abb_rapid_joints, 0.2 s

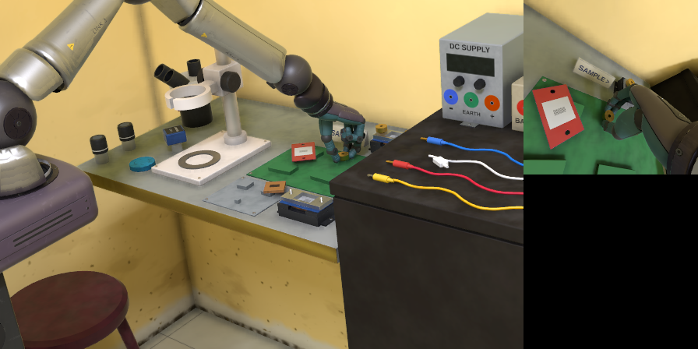R joints 0 66 -23 72 71 15 -54, 715 -148 15, 0 0 -100, 97 -25 0, 16, tips 15 32 124, 24 63 125, 6 64 125, -10 40 59, -21 39 54. Torso joints 667. Camera -593 -1151 742, 66 63 -41, 64 -76 -13
MoveAbsJ [0.3,66.1,-23.1,72.5,70.5,15.1,-53.6], vmax, fine, tool0;
g_MoveTo 16.2;
Set_thumb [15.1,32.0,124.0];
Set_index [23.5,62.7,124.9];
Set_middle [6.3,63.6,125.0];
Set_ring [-9.7,39.5,59.1];
Set_little [-21.0,39.1,53.6];
Set_torso [667.5];

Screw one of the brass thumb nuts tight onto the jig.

MoveAbsJ [-0.2,65.2,-24.0,73.0,69.9,15.8,-52.6], vmax, fine, tool0;
g_MoveTo 1.0;
Set_thumb [16.1,46.0,119.0];
Set_index [22.5,55.7,122.9];
Set_middle [6.0,55.6,122.0];
Set_ring [-9.8,40.6,57.0];
Set_little [-20.7,40.1,52.4];
